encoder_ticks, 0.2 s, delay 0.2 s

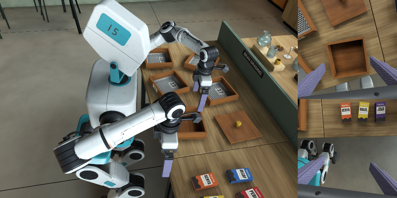R joints 24 134 11 111 -37 105 -157, 249 -363 282, 0 0 -100, 0 -100 0, 128. L joints 124 9 -97 75 123 -98 66, 441 5 206, 0 0 -100, 0 -100 0, 128. Torso joints 217. Base. Camera 158 -830 1029, 4 71 -70, 100 -2 4
2317,3569,2168,3308,1631,3242,259,128,3464,2148,945,2901,3451,938,2802,128,217,0,0,2048

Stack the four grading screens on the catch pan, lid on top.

2317,3569,2169,3308,1631,3242,259,128,3463,2205,940,2974,3444,953,2840,110,216,0,0,2048
